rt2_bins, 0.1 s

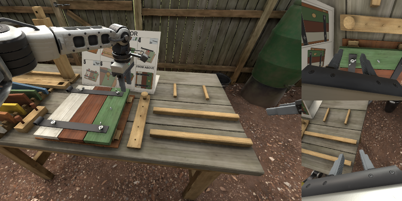R 459 -295 161, 53 31 -79, 50 -86 -1, 44. L 567 225 95, 0 1 -100, -100 7 0, 50. Base. Head 12 42. Camera 122 18 435, 73 16 -67, 21 -98 0

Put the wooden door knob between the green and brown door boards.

0 128 128 128 128 128 128 152 129 123 127 128 128 161 140 128 128 128 128 128
